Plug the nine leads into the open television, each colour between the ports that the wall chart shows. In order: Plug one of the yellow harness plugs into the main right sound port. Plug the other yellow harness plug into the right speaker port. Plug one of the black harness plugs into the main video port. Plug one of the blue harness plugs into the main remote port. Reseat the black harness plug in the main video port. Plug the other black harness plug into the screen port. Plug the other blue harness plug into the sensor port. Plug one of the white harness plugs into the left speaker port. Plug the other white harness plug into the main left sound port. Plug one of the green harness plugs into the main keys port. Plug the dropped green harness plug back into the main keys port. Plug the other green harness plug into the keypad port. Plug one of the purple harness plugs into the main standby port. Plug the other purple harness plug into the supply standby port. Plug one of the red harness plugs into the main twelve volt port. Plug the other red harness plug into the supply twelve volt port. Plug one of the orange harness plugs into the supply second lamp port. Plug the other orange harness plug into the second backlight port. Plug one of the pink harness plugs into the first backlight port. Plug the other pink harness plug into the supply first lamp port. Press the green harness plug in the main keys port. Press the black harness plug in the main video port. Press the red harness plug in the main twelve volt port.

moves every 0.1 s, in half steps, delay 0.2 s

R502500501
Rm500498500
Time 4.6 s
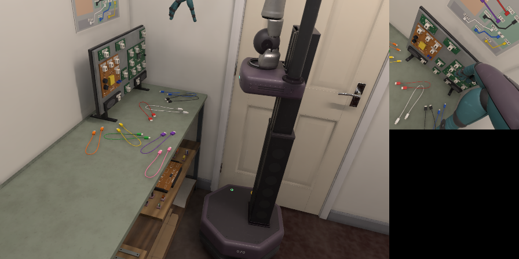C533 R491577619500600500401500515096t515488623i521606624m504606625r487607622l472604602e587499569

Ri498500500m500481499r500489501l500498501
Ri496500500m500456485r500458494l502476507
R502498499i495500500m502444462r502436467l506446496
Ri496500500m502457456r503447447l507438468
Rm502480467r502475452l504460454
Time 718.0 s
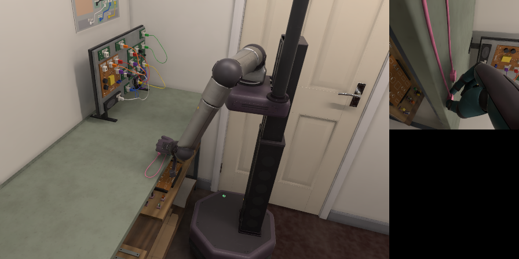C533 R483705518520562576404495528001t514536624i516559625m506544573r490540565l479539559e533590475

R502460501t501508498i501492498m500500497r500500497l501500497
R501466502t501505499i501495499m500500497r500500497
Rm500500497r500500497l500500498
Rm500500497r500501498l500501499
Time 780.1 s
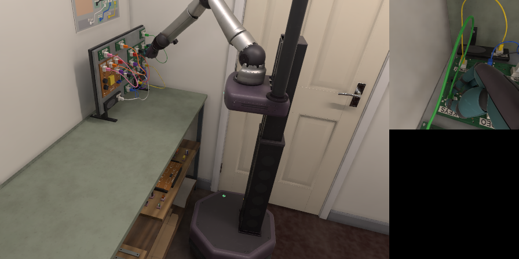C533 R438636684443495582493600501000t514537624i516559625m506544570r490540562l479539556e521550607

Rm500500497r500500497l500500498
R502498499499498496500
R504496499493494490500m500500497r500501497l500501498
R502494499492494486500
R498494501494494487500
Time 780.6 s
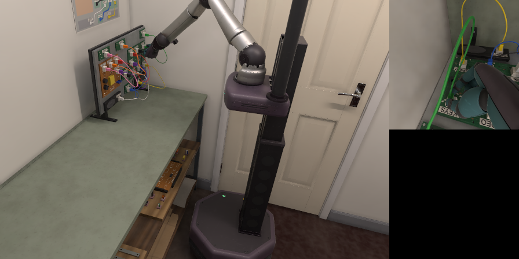C533 R438636684443496582494600500000t515537624i516559625m507544566r490540559l479539553e521550606

R494494500500498492500m500501498r499501499l500501499
R492494500502498493500
R490496501
R491496498501498496500m500500499r500502499l500501499
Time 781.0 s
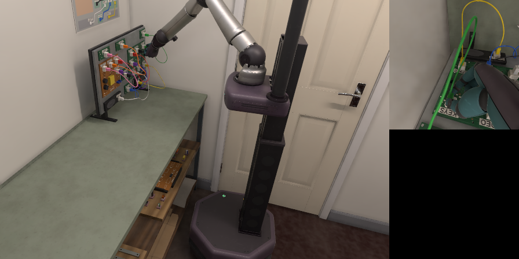C533 R437636684441502581501600497000t516537624i516559625m507545564r490541557l479540552e517549601

R492496500501500496500
R492496500501500498500
R490498501
R490498501
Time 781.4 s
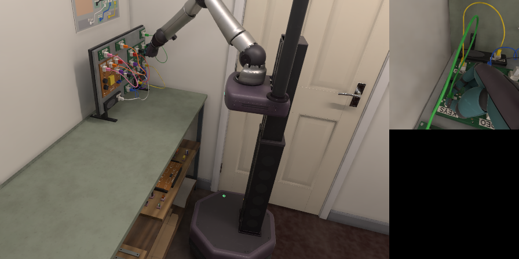C533 R437636684441504581504600498000t516537624i516559625m507545563r490542556l478542551e516549600

hold
hold
R498498499t501526489
R504498499
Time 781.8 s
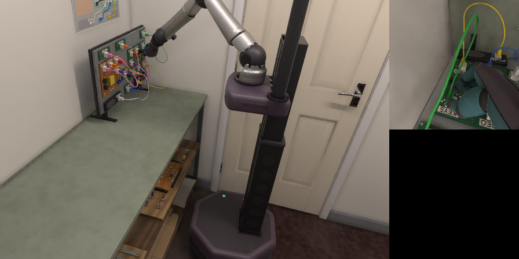C533 R437636684441504581504600498000t517538624i516559625m507545563r490543556l478542551e516549600

R506500498
Rt500520492i503481492
R501498498t500507498i501493498
R498498499t501499500i500501500
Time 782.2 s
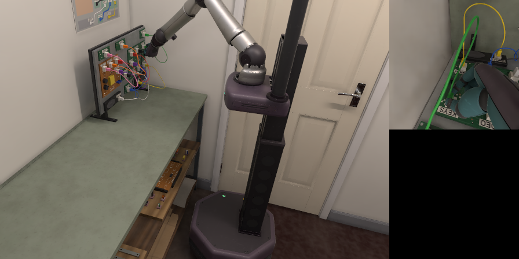C533 R437636684441504581504600498000t516537624i516559625m507545563r490543556l478542551e516548600

Rt501497500i500503500
Rt501496500i500505500
Rt499491499i499509500m500499505r500500503l500499504
R503498497i499506500m500499504r500499504l500499503
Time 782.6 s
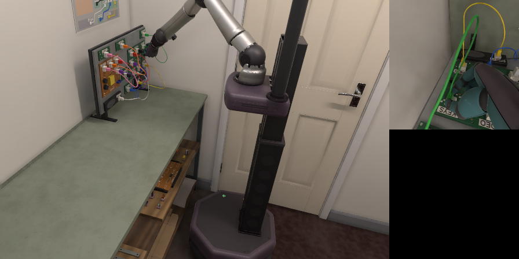C533 R437636684441504580504600498005t517534625i516562625m507545563r490543556l478542551e516549600

R508496491t498495500i499502500m500499508r500498507l501498506
R514496485i500499500m500500504r500499504l500499503
R527496471m499501504r500501504l500500503
R539498457m499500502r500500502l500500502
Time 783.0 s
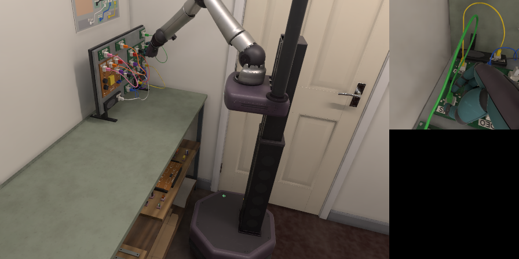C533 R437636683441503580504600498014t515526624i515567625m507544570r490541562l478540556e516548599

R549496446m500500502r500500502
R550496445m500500502
R538496459m500500502r500499501l501500501
R522498477m500500502r500499501
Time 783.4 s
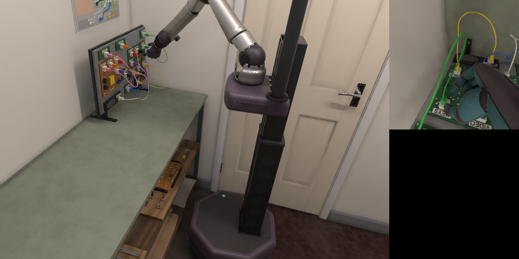C533 R444635676441503580504600498014t515527625i515567625m506544572r490541564l478540558e521542598

hold
Rm500500501r500500501l500499501
hold
hold
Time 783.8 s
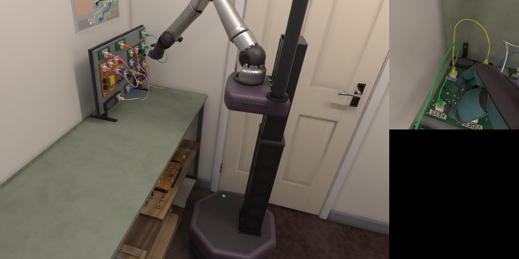C533 R446635673441503580504600498014t515527625i515567625m506544574r490540566l479539559e523541598

R525498484500498500500t500498500i500502500
R547500469
R579500449500496500500t500498500
R600500435501494502500
R608500422501494504500
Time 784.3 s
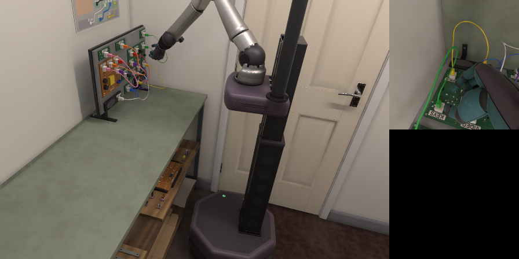C533 R450636671440504580504600498016t515525625i515568625m506544574r490540566l479539560e528538599

R604500415501492504500
R563502417502492506500
R513502425502492506500
R451504454503492503500
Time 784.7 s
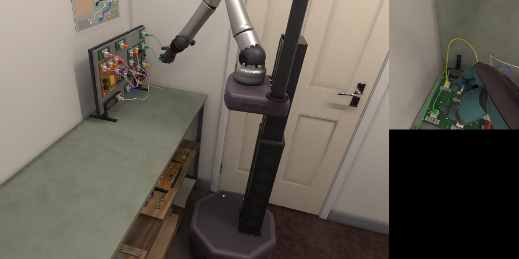C533 R467636658437503578503600499017t515525625i515569625m506544574r490540566l479539560e541532600

R406502484e441522491
R378500511e422534490
R370500524e419538487
R382500525e425538487
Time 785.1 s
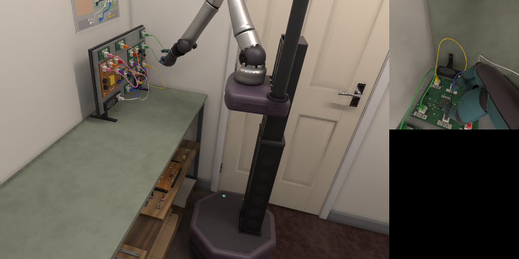C533 R459636651434500575501600500017t515525625i515569625m506544574r490540566l479539560e534534599

R404498522e438534487
R439496514e462522491
Re480512496
hold
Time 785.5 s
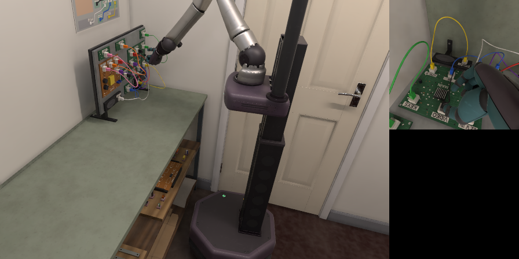C533 R440637656434500575501600500017t515525625i515569625m506544574r490540566l479539560e523540598

hold
hold
hold
R499500511501508504500r500499500
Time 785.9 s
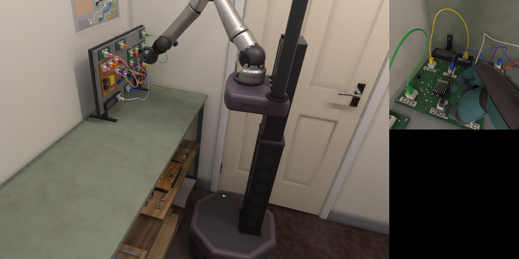C533 R438636656434500575501600500017t515525625i515569625m506544574r490541566l479539560e523540597

R498500521502514506500
R492500528502514506500
R485500527
R479498521
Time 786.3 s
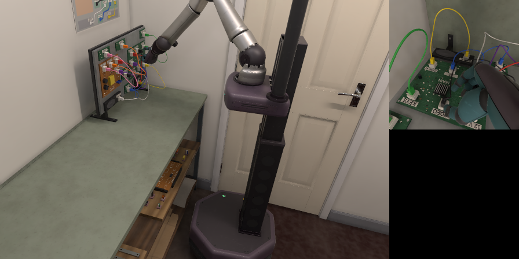C533 R438636658438499578499600501017t515525625i515569625m506544574r490540566l479539560e521542598

R477498515r500501500
R478498509
R479498506t500506500i500496500
R484498503
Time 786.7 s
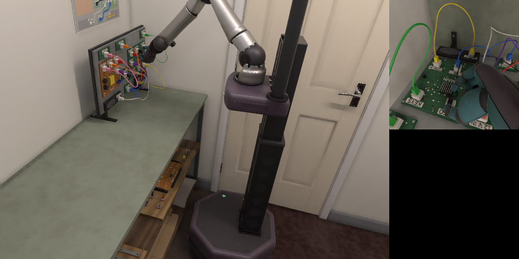C533 R434637662439498580498600501017t515525625i515569625m506544574r490540566l479539559e519544598

R490500501i500496500
Rt500505500i500495500
R498498499t500505500i500495500
Rt500500499i500495500
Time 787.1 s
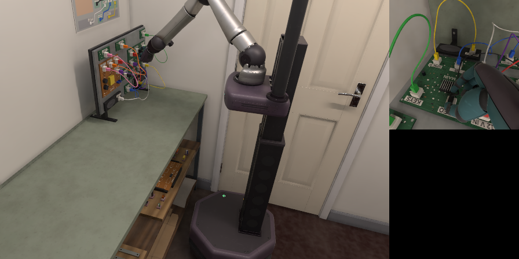C533 R432636663439498579498600501009t515530625i515565625m506544574r490540566l479539559e518546598

Rt500499500i500495500
Rt501511497i502490497m500500499r500500499l500501499
R499498496500502500500t502522493i503481492m500500497r500500497l500500498
Rt503530489i505474488l500500497
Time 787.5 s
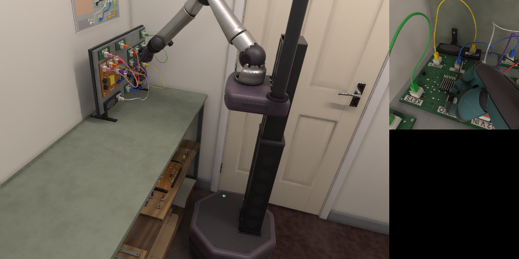C533 R432636663439498579498600501007t515530625i515561626m506544574r490540566l479539559e518546598

Rm500500497r500500497l500500497
Rm500500497r500500497
Rm500500497r500500497l500500498
Rm500500497r500500497l500500498
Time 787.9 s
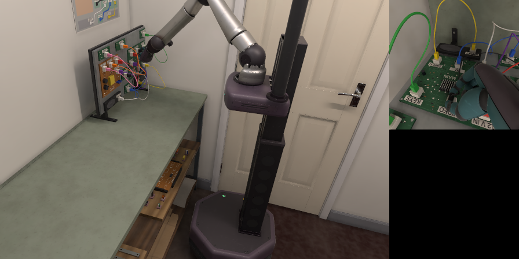C533 R432636663440498580498600501004t515533625i516560625m506544571r490540563l479539556e517546598

hold
R501498498498498499500t503528488m500500497r499500497l500501498
R504498499496492495500
R504496501496484493500
R501496502497486490500m500500497r500501498l500501498
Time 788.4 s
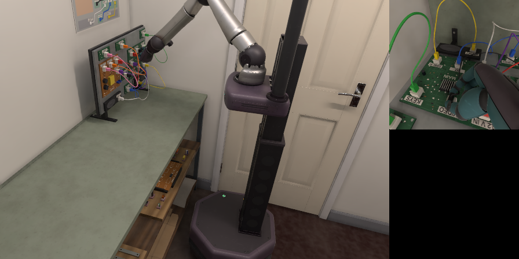C533 R432636663439499579499600501004t515533624i516560625m507544567r490540559l479540553e518545598

R496498501500490492500
R494498500500496492500
R491498498500498494500m500501499r500502499
R491498498500500494500e484502482
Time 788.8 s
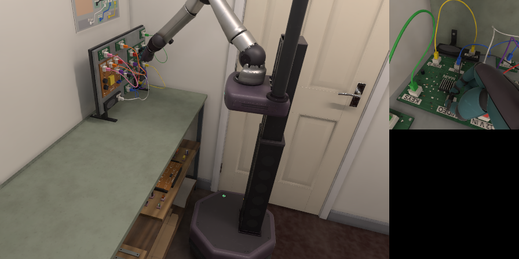C533 R432636663434502575503600500003t516534624i516560625m507544564r490541557l479541551e518544597

R491498498e487502485
R491498498501500498500
R491498498
R489498499
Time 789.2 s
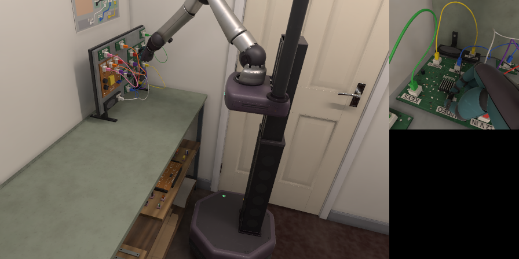C533 R431636664434504575507600500004t518534624i516560625m507545563r490542556l479541551e517544595

hold
R489498499
hold
hold
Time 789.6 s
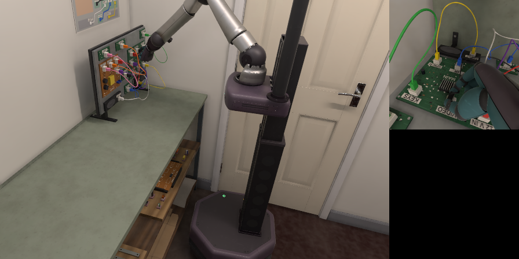C533 R431636664434504575507600500003t518534624i515560625m507545563r490542556l479541551e516544595

R498498499
R503500497500498500500
R503500497
Rt500527489l500501500
Rt499519493i503482493m500500502r500500502l500500501
R497498497t498503498i501496498m500499503r500498506l500499503
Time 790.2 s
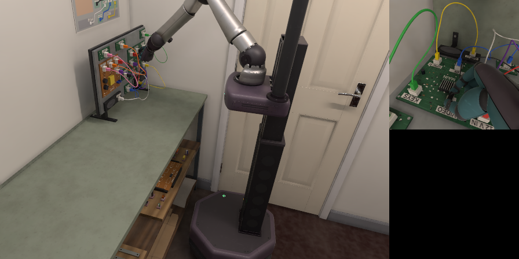C533 R431636663434504575507600501004t518534624i515560625m507545563r490542556l479541551e517544595

Rt497492500i499507500m499499509l501498507
Rt497491500i499508500m500499506r500498508l500498505
Rt497491500i499509500l500499504
R503498497t499495500i500507500m500500502r500500503l499499504
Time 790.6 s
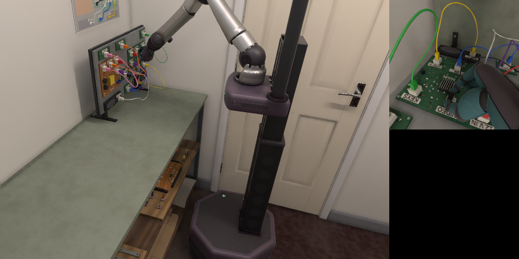C533 R431636663434505575507600500008t516530624i515563625m506544569r490540561l479540555e517544595

R508498493t500499500m500500502r500500501l500499504
R515498487l500500505
R527498473i500499500m500500502
R540496461i500498500
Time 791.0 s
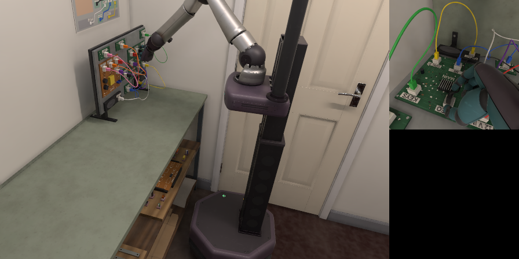C533 R431636663433505574507600500018t515524624i515571625m507544572r490540566l479539559e517543595

R552496449i500497500m500500502
R555494448l500500499
R543496462l500500498
hold
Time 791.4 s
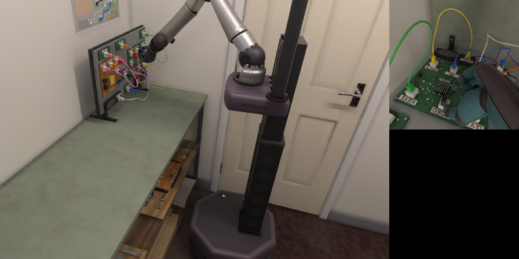C533 R437636657434505575507600500017t515525624i515570625m507544574r490540566l479539562e521539593

hold
Rl500500499
hold
hold
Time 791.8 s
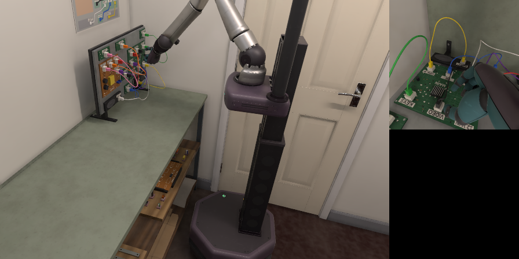C533 R441636653434505575507600500017t515525624i515569625m507544574r490540566l479539560e523537593

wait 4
R520488484t500491500i500509500
R540474465
R556454435501498502500
R560436413499496502500
